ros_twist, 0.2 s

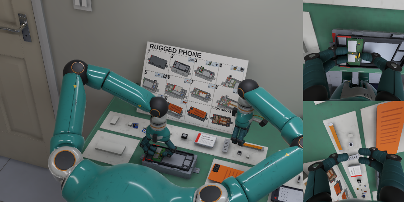R 533 -238 88, 0 0 -100, -98 19 0, 21, tips 0 -20 130, 12 18 131, -12 18 131. L 409 46 34, 0 1 -100, 1 -100 -1, 28, tips 0 25 129, 12 -20 130, -12 -20 130. Base. Camera -754 -376 1331, 72 27 -64, 34 -94 -2

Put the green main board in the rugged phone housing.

right_twist: {linear: {x: 0.000, y: 0.000, z: 0.000}, angular: {x: 0.00, y: 0.00, z: 0.00}}
right_gripper: {position: 0.021}
right_thumb: {thumb_x: 0.000, thumb_y: 0.000, thumb_z: 0.000}
right_index: {index_x: 0.000, index_y: 0.000, index_z: 0.000}
right_middle: {middle_x: 0.000, middle_y: 0.000, middle_z: 0.000}
left_twist: {linear: {x: 0.000, y: 0.000, z: 0.000}, angular: {x: 0.00, y: 0.00, z: 0.00}}
left_gripper: {position: 0.026}
left_thumb: {thumb_x: 0.000, thumb_y: 0.013, thumb_z: 0.004}
left_index: {index_x: 0.000, index_y: -0.013, index_z: 0.004}
left_middle: {middle_x: 0.000, middle_y: -0.012, middle_z: 0.004}
cmd_vel: {linear: {x: 0.000, y: 0.000}, angular: {z: 0.00}}
